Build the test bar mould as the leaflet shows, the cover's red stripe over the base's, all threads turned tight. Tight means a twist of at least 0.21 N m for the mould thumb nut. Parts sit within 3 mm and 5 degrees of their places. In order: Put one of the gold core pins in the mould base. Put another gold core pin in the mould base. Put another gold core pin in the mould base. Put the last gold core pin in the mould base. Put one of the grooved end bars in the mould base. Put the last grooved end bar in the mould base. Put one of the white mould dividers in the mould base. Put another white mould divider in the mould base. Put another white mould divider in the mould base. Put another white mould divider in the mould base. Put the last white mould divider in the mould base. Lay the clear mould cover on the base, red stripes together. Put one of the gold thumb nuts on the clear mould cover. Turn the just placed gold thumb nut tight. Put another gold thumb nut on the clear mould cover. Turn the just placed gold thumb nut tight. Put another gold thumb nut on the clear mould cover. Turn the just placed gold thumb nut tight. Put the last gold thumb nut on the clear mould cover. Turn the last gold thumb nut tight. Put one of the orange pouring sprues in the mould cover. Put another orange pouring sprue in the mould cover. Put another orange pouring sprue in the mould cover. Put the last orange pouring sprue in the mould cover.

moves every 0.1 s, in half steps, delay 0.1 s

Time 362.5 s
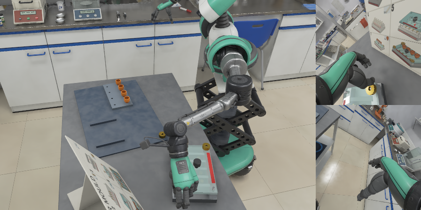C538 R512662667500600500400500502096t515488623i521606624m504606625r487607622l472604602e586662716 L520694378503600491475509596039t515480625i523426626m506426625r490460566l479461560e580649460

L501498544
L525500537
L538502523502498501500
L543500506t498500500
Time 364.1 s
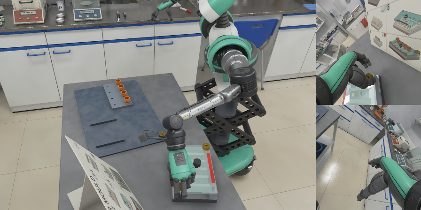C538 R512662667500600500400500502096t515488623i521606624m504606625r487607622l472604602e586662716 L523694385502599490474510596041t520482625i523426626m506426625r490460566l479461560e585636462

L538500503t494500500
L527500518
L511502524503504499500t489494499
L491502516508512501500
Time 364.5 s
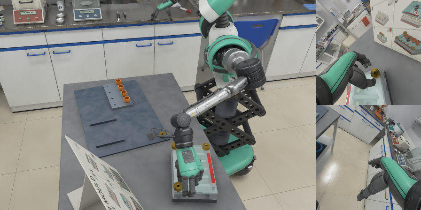C538 R512662667500600500400500502096t515488623i521606624m504606625r487607622l472604602e586662716 L528694387503600491474510596042t515483625i523426626m506426625r490460566l479461560e589631463

L477504503513518501500t498498499
L473504497513520501500t501500500
L480502496510518502500t503501500
L490500498
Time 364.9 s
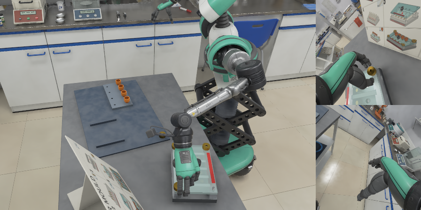C538 R512662667500600500400500502096t515488623i521606624m504606625r487607622l472604602e586662716 L524695388501600499487501599039t513480624i523426626m506426625r490460566l479461560e589633463

Lt503501501
Lt501500500
L500500500
Lt500497500i500503500m500501501
Lt500492500i500508500m500507500
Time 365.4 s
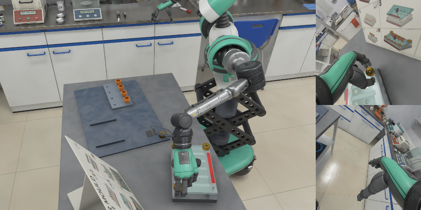C538 R512662667500600500400500502096t515488623i521606624m504606625r487607622l472604602e586662716 L523695388501600499488501599039t515480624i523426626m506426625r490460566l479461560e589633462

Lt500492500i500508500m500509500
Lt501491499i500504499m500504499r500500499
Lt502480494i499510497m500509497r500500497l500499498
Lt503470488i498515495m500514494l501500497
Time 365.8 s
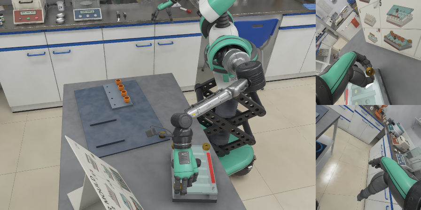C538 R512662667500600500400500502096t515488623i521606624m504606625r487607622l472604602e586662716 L523695388501600500488501599023t515472624i523434625m506433625r490460565l479461559e589633462

Lt503469487i498516495m499515494r500500497l501500497
Li498516495m499515494r500500497l501499497
Lr500500497l501499498
Lt503472488i498514495r500500497l500500498
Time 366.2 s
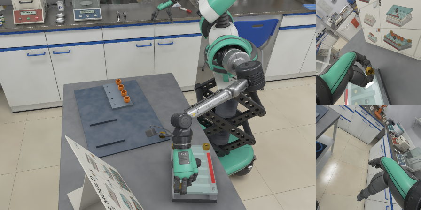C538 R512662667500600500400500502096t515488623i521606624m504606625r487607622l472604602e586662716 L523695388501600499488501599019t515469623i523436625m506434624r490460561l479460555e589633463

Lt503474490i498513496m500513495r500499497l500500498
Lt502476491i498512496m500512495l500500498
Ll502502503
Lr500500499l502502503
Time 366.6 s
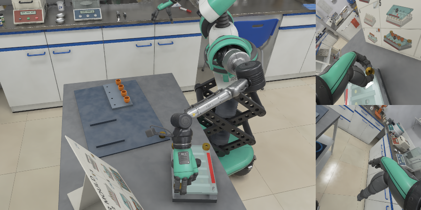C538 R512662667500600500400500502096t515488623i521606624m504606625r487607622l472604602e586662716 L523695388501600499488501599019t515470624i523436625m506434624r490459558l479460553e589633463

Ll502502503
Ll502502503
hold
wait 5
L500500500500538500500
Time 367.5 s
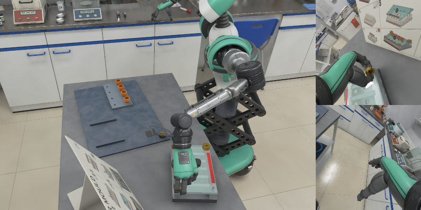C538 R512662667500600500400500502096t515488623i521606624m504606625r487607622l472604602e586662716 L523695388501600499488501599019t515470624i523436625m506434624r490459558l481464558e589633462

L499500502500578500500
L501500503502596501500
L501500503502592501500
L499500502499582502500
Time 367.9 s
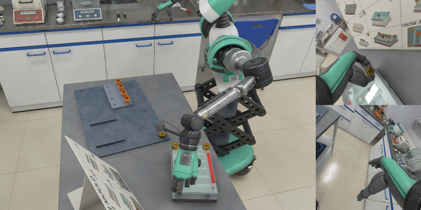C538 R513662667500600500400500502096t515488623i521606624m504606625r487607622l472604602e586662716 L524695388501600500529500596018t521469624i523435625m506436624r490459558l481464558e596630464

L498500504499572502500l500501501
L498498506500554500500t489479492m501507497
L498498506500536500500t487481493
hold
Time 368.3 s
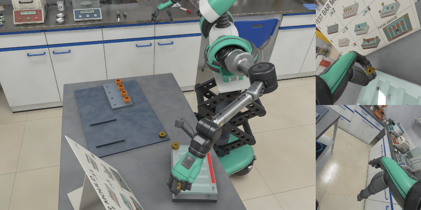C538 R513662667500600500400500502096t515488623i521606624m504606625r487607622l472604602e586662716 L524696388501600499572500569017t525468623i522434625m505437624r490459558l480465559e601637463

L496500505502508501500
hold
hold
hold
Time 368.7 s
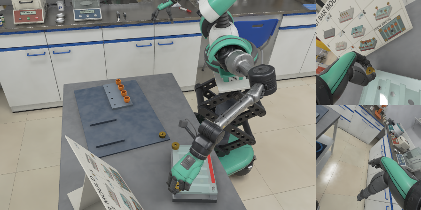C538 R513662667500600500400500502096t515488623i521606624m504606625r487607622l472604602e586662716 L524696388500600499575500566017t524468623i522434625m506437624r490459558l480465559e601637463

L498500504501530498500
L500500504501556498500
L498500504502552501500
L498500506502532501500
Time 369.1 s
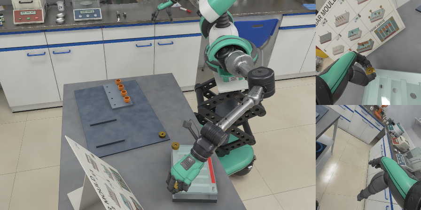C538 R512662667500600500400500502096t515488623i521606624m504606625r487607622l472604602e586662716 L524696388500600499588500547017t525468623i522434625m506437624r490459558l480465559e599642461

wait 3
Lt495490497i500507498m500504498
Lt501500500i500501500m500501500
Lt500501500i500499500m500499500
Lt499502500i500499500m500498500
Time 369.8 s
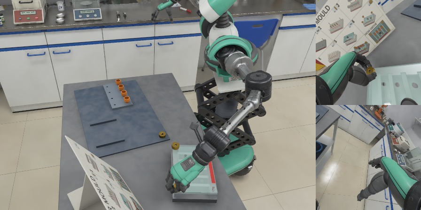C538 R513662667500600500400500502096t515488623i521606624m504606625r487607622l472604602e586662716 L524696388500600500592500540019t527469623i522433625m505437624r490459558l480465559e598643461

Lt499502500i500498500m500497500
Lt499503500i500497500m500497500
Lt496509501i500493500m501492501r500500502l500499500
Lt493509501i501495500m502491501r500502503l499497501
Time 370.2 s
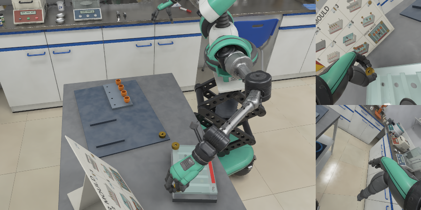C538 R512662667500600500400500502096t515488623i521606624m504606625r487607622l472604602e586662716 L524696388500600500592500539026t526472623i522430625m505432624r490459558l480465559e598643461

Lt491508501r500500505
Lt491506500m500498500r500500504l500497501
Lt493504500
Lt495502500m500501500r500500502
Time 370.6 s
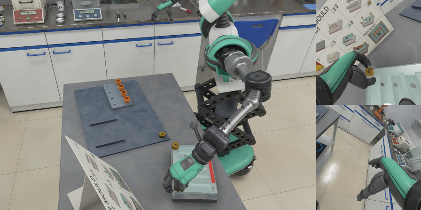C538 R512662667500600500400500502096t515488623i521606624m504606625r487607622l472604602e586662716 L524696389500600500592500539040t516481624i523426626m507425625r490460563l479462560e598643461

Lr500500502
hold
Lt499500500r500500502
Lt501499500
hold
L500498500t502499500i500501500
L500488500t502498500
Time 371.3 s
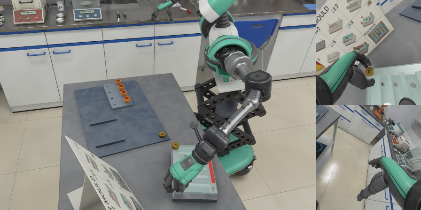C538 R512662667500600500400500502096t515488623i521606624m504606625r487607622l472604602e586662716 L524696389500600500592500539041t513482624i523426626m507426625r490460566l479461560e598643461

L501474503t502498500
L499464513
L494462528500498500500
L489470556500494500500
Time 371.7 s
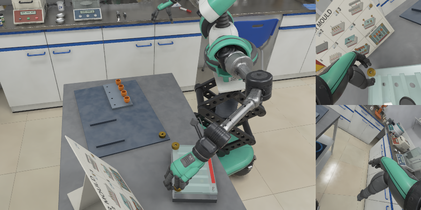C538 R512662667500600500400500502096t515488623i521606624m504606625r487607622l472604602e586662716 L524691389500600500592500539039t515480624i523427625m507426625r490460566l479461560e599642461

L486482583500492500500
L482492603500490500500
L481498610500490500500
L479502611502490501500
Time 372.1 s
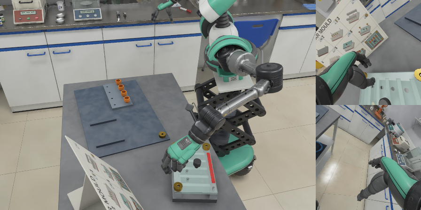C538 R513662667500600500400500502096t515488623i521606624m504606625r487607622l472604602e586662716 L521687407501600499589500545039t515480624i523427625m507426625r490460566l479461560e611631467

L479506611502490501500
L479510611502490501500
L481514611502488501500
L479516611502488501500
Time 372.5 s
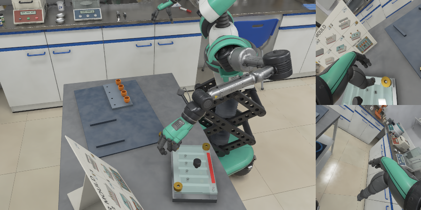C538 R512662667500600500400500502096t515488623i521606624m504606625r487607622l472604602e586662716 L517689429500600499586500551039t515480624i523427625m507426625r490460566l479461560e615621473

L480518609503490499500
L481524605503490499500
L482530599502490501500
L483534584502492501500
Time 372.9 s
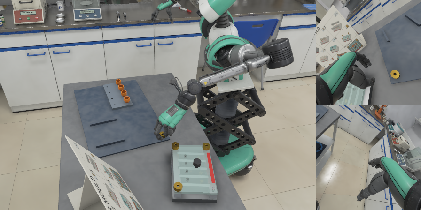C538 R512662667500600500400500502096t515488623i521606624m504606625r487607622l472604602e586662716 L514693451501600499582500558039t515480624i523427625m507426625r490460566l479461560e612614476

L488534564502494501500
L493536536
L497534516500498500500
L500524504
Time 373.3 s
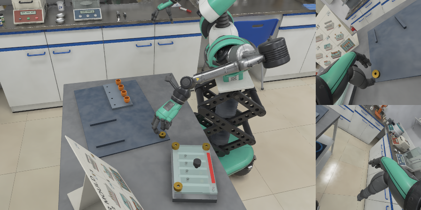C538 R512662667500600500400500502096t515488623i521606624m504606625r487607622l472604602e586662716 L512700462500600499580500561039t515480624i523427625m507426625r490460566l479461560e608616473

hold
hold
hold
hold
L500510500
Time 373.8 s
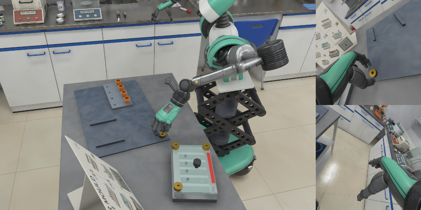C538 R512662667500600500400500502096t515488623i521606624m504606625r487607622l472604602e586662716 L512702462500600499579500561039t515480624i523427625m507426625r490460566l479461560e608616473

L500520500
L502526501
L501522498500498500500
L500516500
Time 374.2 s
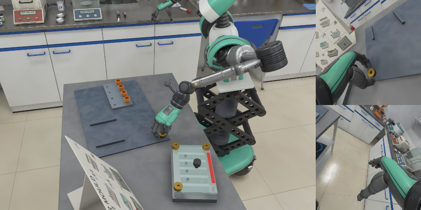C538 R512662667500600500400500502096t515488623i521606624m504606625r487607622l472604602e586662716 L512705462500600499579500561039t515480624i523427625m507426625r490460566l479461560e607618472

L500510500
hold
hold
Lt500497500i500503500m500502500
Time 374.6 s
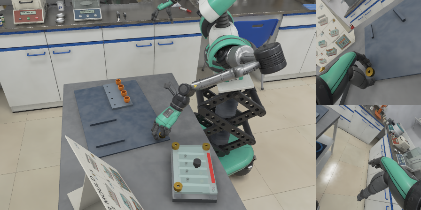C538 R512662667500600500400500502096t515488623i521606624m504606625r487607622l472604602e586662716 L512708462500600499579500561039t515480624i523427626m507426625r490460566l479461560e606619471

Lt500492500i500505500m500508500
Lt500495500i500505500m500510500
Lt500500499i500505500m500505500
Lt500501500i500505500
Lt501490498i500503499m500503499r500499499l500500499
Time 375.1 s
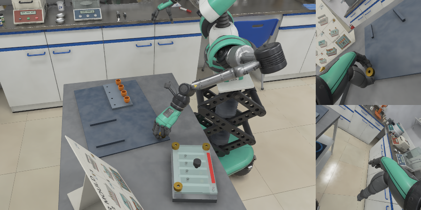C538 R513662667500600500400500502096t515488623i521606624m504606625r487607622l472604602e586662716 L512708462500600499579500562029t515478625i523432626m507434625r490460566l479461560e606619471

Lt501489498i500502499r500499498l500500498
Lt501488498i500502499m500504499r500500497l500500498
Lt500491498i500504499m499505498r500500497l500500498
Lt500491498i499505499m499506498l500499498
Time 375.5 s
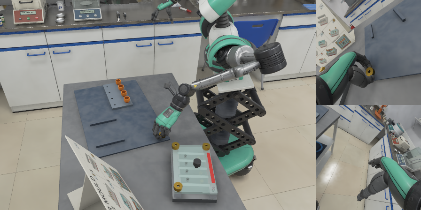C538 R512662667500600500400500502096t515488623i521606624m504606625r487607622l472604602e586662716 L512708462500600499579500561022t516472624i524435625m507435625r490460564l479461558e606619471

Lt500489498i499505499m500507498r499499498
Lt500488497i499505499r499499498l500499498
Lt500486496i499506498m500508497r500499498l500499498
Lt500485496i499507498m499509497r500499497l501499498
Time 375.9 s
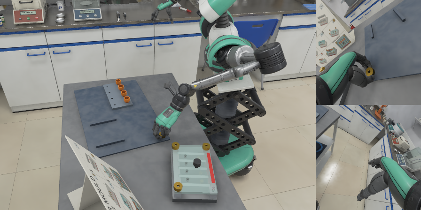C538 R512662667500600500400500502096t515488623i521606624m504606625r487607622l472604602e586662716 L512708462500600499579500561021t516472624i523436625m507436625r490459561l478460556e606619471

Ll502503501
Lt501485496r500500499l502503501
Ll501502502
Ll502502502
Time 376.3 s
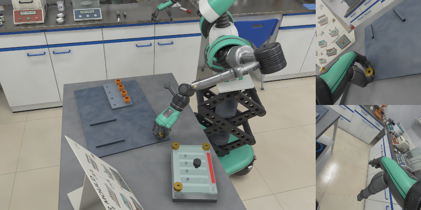C538 R512662667500600500400500502096t515488623i521606624m504606625r487607622l472604602e586662716 L512708462500600499579500561020t515472624i523437625m506436625r490458559l480463556e606619471

hold
Ll502502502
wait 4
L500488500
L501474498
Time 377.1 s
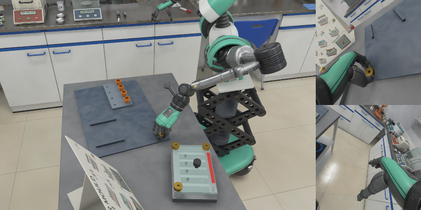C538 R512662667500600500400500502096t515488623i521606624m504606625r487607622l472604602e586662716 L512708462500600499579500561020t515472624i523437625m506436625r490458559l481465558e606619471

L506458492500498500500
L512448481500494500500
L524442458500486500500
L536442437500478500500e538488527
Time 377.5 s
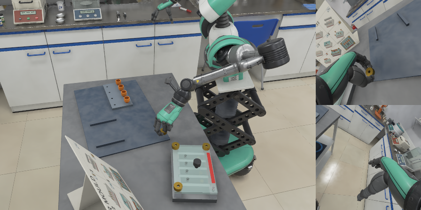C538 R512662667500600500400500502096t515488623i521606624m504606625r487607622l472604602e586662716 L514698458500600499576500565020t516472624i523437625m506436625r490458559l481465558e610614475

L545448421500472500500e541502520
L550456413500468500500e542518509
L554466405500468500500e535522504
L556474404500466500500e523514503
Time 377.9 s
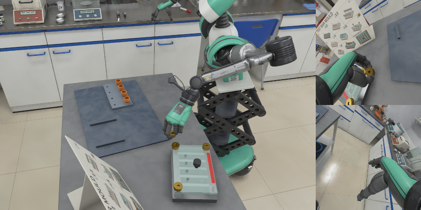C538 R512662667500600500400500502096t515488623i521606624m504606625r487607622l472604602e586662716 L523689441500600500561500579020t516472624i523437625m506436625r490458559l481465558e619616478

L556480404501466498500
L554482404500466500500
L557488403498466499500
L557490403498466499500
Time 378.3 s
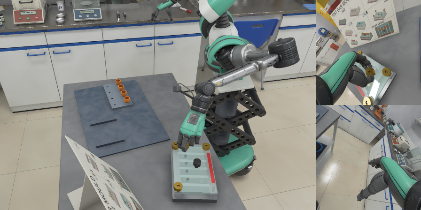C538 R512662667500600500400500502096t515488623i521606624m504606625r487607622l472604602e586662716 L534685421500600500540500592020t516472624i523437625m506436625r490458559l481465558e620617478

L557494403498466499500
L554498404498466499500
L554504404498466499500
L553508407498466499500
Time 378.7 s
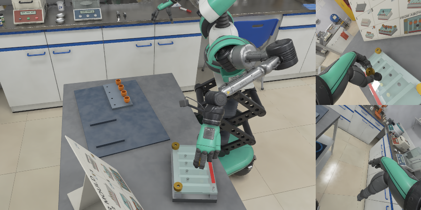C538 R512662667500600500400500502096t515488623i521606624m504606625r487607622l472604602e586662716 L545685402500600500518500598020t516472624i523437625m506436625r490458559l481465558e617618476

L546514422498470499500
L535520439498478499500
L523526462498486499500
L511528481
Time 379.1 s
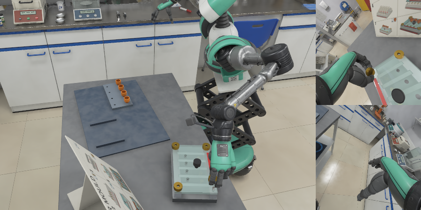C538 R512662667500600500400500502096t515488623i521606624m504606625r487607622l472604602e586662716 L553688389501600500502500600020t516472624i523437625m506436625r490458559l481465558e613621472

L502518494
L500506500
hold
hold
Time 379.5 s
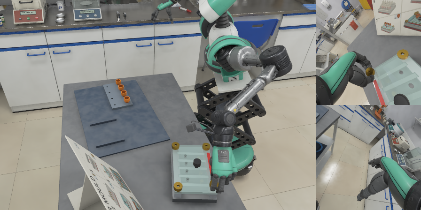C538 R512662667500600500400500502096t515488623i521606624m504606625r487607622l472604602e586662716 L553692388501600500501500600020t516472624i523437625m506436625r490458559l481465558e612622471

hold
L501502498
L503504499500498500500
L502506501
L502506501
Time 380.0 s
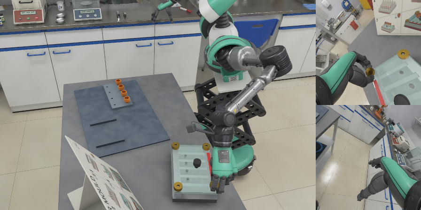C538 R512662667500600500400500502096t515488623i521606624m504606625r487607622l472604602e586662716 L553692388501600500500500600020t516472624i523437625m506436625r490458559l481465558e612622471

L500508500
L500510500
hold
hold
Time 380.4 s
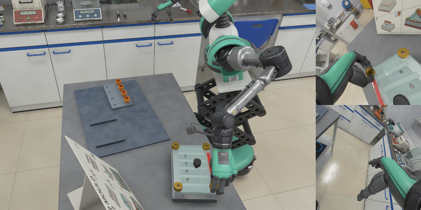C538 R512662667500600500400500502096t515488623i521606624m504606625r487607622l472604602e586662716 L554694388501600500500500600020t516472624i523437625m506436625r490458559l481465558e612622471

hold
L500500500t501489497i499505499m500506498l500500501
Lt500496499i500502499m500502499l500500501
Lt500501500i500499500m500499500l501500500
Lt500501500i500499500m500499500l501500500
Lt500502500i500498500m500498500
Lt500502500i500498500m500498500
Lt500505500i500494500m500493500r500500501l500499500
Lt500506500i500493500m500492500r500501503
Li500494500r500501505l500499500
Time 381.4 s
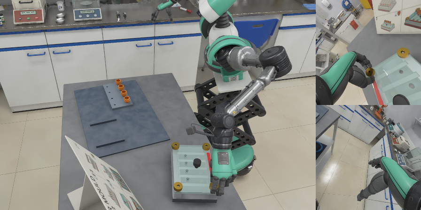C538 R512662667500600500400500502096t515488623i521606624m504606625r487607622l472604602e586662716 L553694388501600500500500600032t516477624i523431625m506430625r490458560l480465558e612623471

Lr500501505l500499500
Lr500500502
Lm501500500r500500502l500499500
Ll500499500
Ll500499500
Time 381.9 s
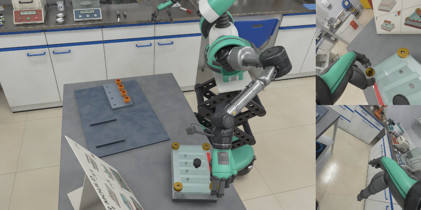C538 R512662667500600500400500502096t515488623i521606624m504606625r487607622l472604602e586662716 L553694388501600500500500600039t515481624i523426625m507426625r490460566l479462559e612623471

Ll500499500
Ll500499500
L508498491496500500500
L520498474487502501500l500499501
L527498462483500499500
L523500456489500500500t499498500
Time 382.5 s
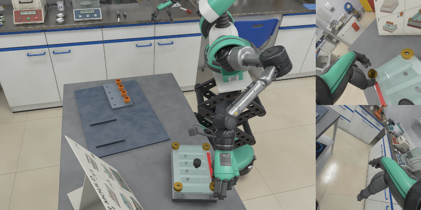C538 R512662667500600500400500502096t515488623i521606624m504606625r487607622l472604602e586662716 L556694384501600493500507600045t515486625i523426625m507426625r490460566l479461559e612622471

L504500454i500499501
L480502456t501491500
L458502476t503491500
L450502505t506493500
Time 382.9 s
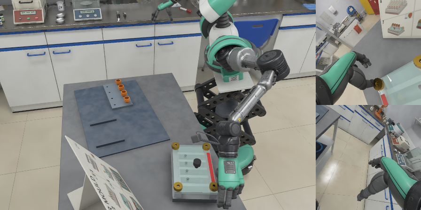C538 R513662667500600500400500502096t515488623i521606624m504606625r487607622l472604602e586662716 L555694376501600491500509600038t510479624i523425626m507426625r490460566l479461560e608627468

L461502531t507497500
L483502545t506502500
L508502543t503506501
L525502533t500509501
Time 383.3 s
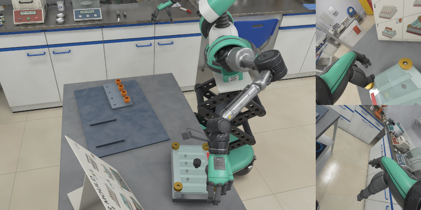C538 R512662667500600500400500502096t515488623i521606624m504606625r487607622l472604602e586662716 L550694382500600491500509600031t520472623i523425626m507426625r490460566l479461560e608624469

L534502517t497510501
L538502499t493510501
L537502481t491507501
L531500463t490501500
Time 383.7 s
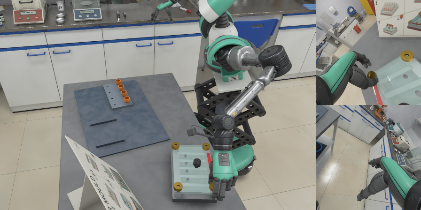C538 R512662668500600500400500502096t515488623i521606624m504606625r487607622l472604602e586662716 L555694383500600491500509600050t522490625i523425626m507426625r490460566l479461560e612622471

L511502455t490493500
L482502455t493487499
L460502476t499487499
L452500506t502491499
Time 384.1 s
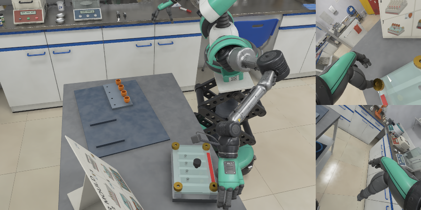C538 R513662667500600500400500501096t515488623i521606624m504606625r487607622l472604602e586662716 L555694375501600492500508600041t507481624i523425626m507426625r490460566l479461560e608627468

L461500531t506495500
L480502546t507501501
L507504544t506507502
L524504534t503513503
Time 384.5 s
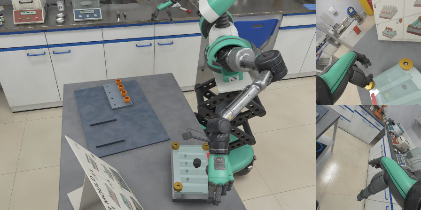C538 R512662667500600500400500502096t515488623i521606624m504606625r487607622l472604602e586662716 L549694381500600491500509600027t516467622i523425626m507426625r490460566l479461560e607625468

L535504519t498516503
L541504500t494515502
L539502480t490511501
L531502463t490503500
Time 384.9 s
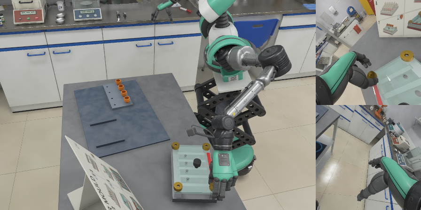C538 R512662668500600500400500502096t515488623i521606624m504606625r487607622l472604602e586662716 L556694383500600491500509600050t520491625i523425626m507426625r490460566l479461560e612623471

L510502456t490495499
L481502457t495490499
L459500478t499490499
L451500507t503492500
